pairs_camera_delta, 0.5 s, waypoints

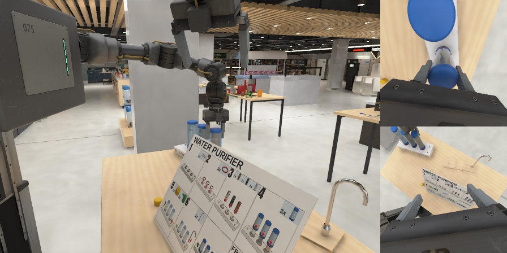R 48 -132 469, 22 72 66, 91 10 -41, 110. L 115 43 1073, 1 97 26, 98 -6 20, 56. Base. Camera 480, 0 -97 -26

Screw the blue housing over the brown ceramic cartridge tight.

R: position x=-1 y=+0 z=-1 rotation rx=+0.0 ry=+0.0 rz=-0.2 | L: position x=-2 y=+2 z=-1 rotation rx=+0.4 ry=+60.8 rz=+16.2 grip=-5 | base forward=+0 left=+0 turn_left=+0.0
